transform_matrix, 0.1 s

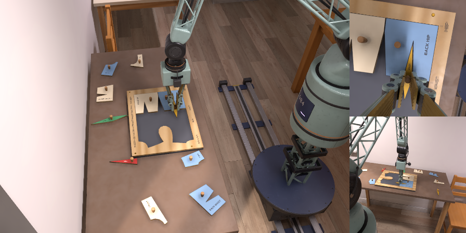R 715 -126 42, 0 0 -100, -100 -1 0, 13. Camera 879 925 1123, -10 -67 -74, -99 15 0
matrix: 0.011 -1.000 0.002 0.715 -1.000 -0.011 0.000 -0.126 0.001 -0.002 -1.000 0.042; gripper: 0.013

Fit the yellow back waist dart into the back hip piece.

matrix: 0.011 -1.000 0.002 0.715 -1.000 -0.011 -0.001 -0.126 0.001 -0.002 -1.000 0.042; gripper: 0.027
